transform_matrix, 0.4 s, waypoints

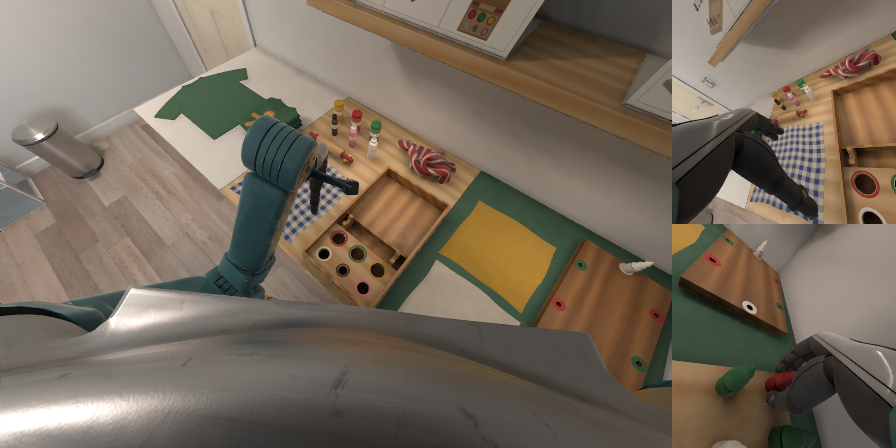R -17 -519 42, -6 -7 -100, 32 -95 5, 29, tips 15 26 124, 23 70 125, 7 69 125. L 403 73 238, 0 0 -100, -100 0 0, 96, tips 15 12 123, 21 -106 124, 4 -106 125. Base. Camera 115 6 630, 45 4 -89, 10 -100 0
right matrix: 0.947 0.315 -0.056 -0.017 0.311 -0.948 -0.070 -0.519 -0.075 0.049 -0.996 0.042; gripper: 0.029; thumb: 0.015 0.026 0.124; index: 0.023 0.070 0.125; middle: 0.007 0.069 0.125
left matrix: 0.000 -1.000 0.000 0.403 -1.000 0.000 0.000 0.073 0.000 0.000 -1.000 0.238; gripper: 0.096; thumb: 0.015 0.012 0.123; index: 0.021 -0.106 0.124; middle: 0.004 -0.106 0.125
base: 0.000 0.000 0.000

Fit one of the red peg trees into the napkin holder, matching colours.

right matrix: 0.947 0.315 -0.056 -0.017 0.311 -0.948 -0.069 -0.519 -0.075 0.048 -0.996 0.042; gripper: 0.019; thumb: 0.015 0.030 0.124; index: 0.023 0.065 0.125; middle: 0.007 0.064 0.125
